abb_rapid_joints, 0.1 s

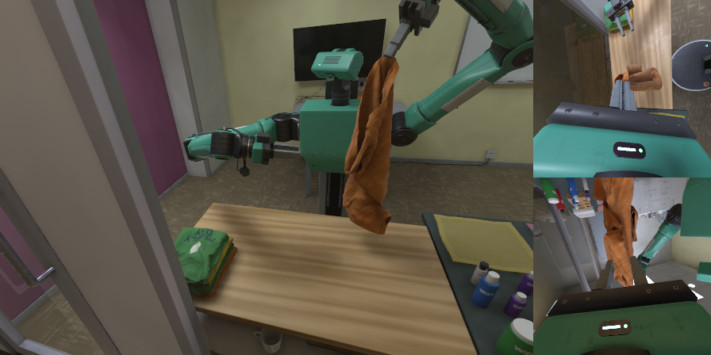R joints 85 53 -67 103 -21 62 -62, 519 -112 1171, -25 95 -17, -97 -25 0, 31. L joints 154 37 -100 87 -40 86 129, 460 113 1413, 31 -44 -84, -87 23 -44, 2. Torso joints 541. Base. Camera 1184 16 1458, -83 -28 -48, -28 96 -7
T_ROB_R: MoveAbsJ [85.1,53.5,-67.2,102.9,-21.4,61.9,-62.1], vmax, fine, tool0;
T_ROB_R: g_MoveTo 31.3;
T_ROB_L: MoveAbsJ [153.6,36.8,-100.4,87.3,-40.4,85.9,129.5], vmax, fine, tool0;
T_ROB_L: g_MoveTo 2.1;
Set_torso [541.0];
Set_base [0.0,0.0,0.0];

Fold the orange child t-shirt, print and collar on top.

T_ROB_R: MoveAbsJ [85.3,46.3,-67.0,92.4,-20.7,71.6,-65.3], vmax, fine, tool0;
T_ROB_L: g_MoveTo 0.0;
Set_base [-0.1,0.0,0.0];
